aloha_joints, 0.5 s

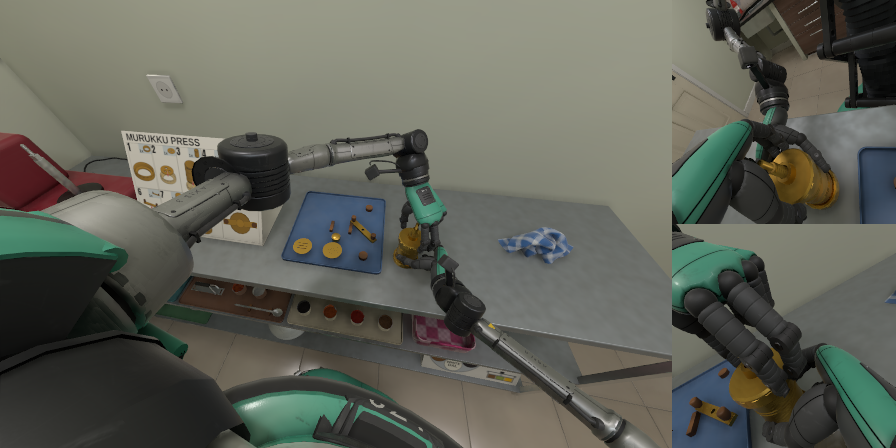R joints 29 39 -67 102 -27 -34 148, 495 -6 42, 36 79 -49, 91 -42 0, 50, tips 15 13 124, 25 76 125, 6 78 125, -10 43 56, -22 42 51. L joints 80 12 -89 52 118 -83 -98, 495 -3 105, 0 -2 -100, 67 74 -1, 65, tips 14 -7 124, 23 -87 125, 6 -87 126, -10 -42 57, -21 -41 52. Torso joints 308. Base. Head 23 46. Camera 102 31 560, 59 27 -76, 39 -92 -3
[1.389, 0.215, -1.546, 0.909, 2.060, -1.449, -1.708, 0.68, 0.014, -0.007, 0.124, 0.023, -0.087, 0.125, 0.006, -0.087, 0.126, -0.010, -0.042, 0.057, -0.021, -0.041, 0.052, 0.510, 0.676, -1.177, 1.779, -0.473, -0.595, 2.583, 0.52, 0.015, 0.013, 0.124, 0.025, 0.076, 0.125, 0.006, 0.078, 0.125, -0.010, 0.043, 0.056, -0.022, 0.042, 0.051, 0.308, 0.000, 0.000, 0.000, 0.401, 0.800]

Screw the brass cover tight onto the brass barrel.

[1.506, 0.554, -1.737, 1.503, 1.847, -0.762, -0.638, 0.79, 0.015, -0.002, 0.124, 0.023, -0.091, 0.125, 0.006, -0.092, 0.125, -0.010, -0.040, 0.063, -0.021, -0.039, 0.057, 0.512, 0.684, -1.176, 1.786, -0.470, -0.594, 2.582, 0.36, 0.017, 0.051, 0.114, 0.023, 0.057, 0.121, 0.006, 0.059, 0.119, -0.011, 0.043, 0.056, -0.021, 0.041, 0.052, 0.306, 0.000, 0.000, 0.000, 0.401, 0.800]
